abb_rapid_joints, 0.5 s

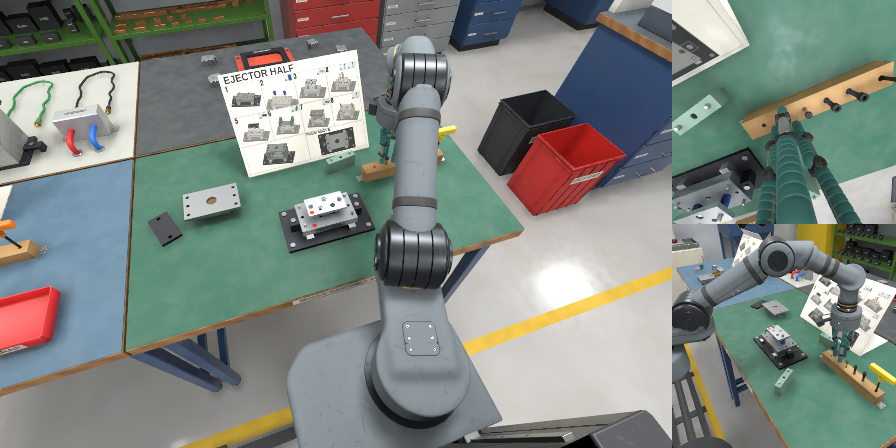R joints 18 5 54 65 -20 72 -63, 651 -233 70, 1 0 -100, 34 -94 1, 26. Torso joints 775. Base. Camera 8 146 748, 54 -18 -82, -31 -95 0
MoveAbsJ [17.7,5.1,53.7,64.5,-19.8,71.8,-62.7], vmax, fine, tool0;
g_MoveTo 25.8;
Set_torso [775.0];
Set_base [0.0,0.0,0.0];

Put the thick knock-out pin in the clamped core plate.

g_MoveTo 7.8;
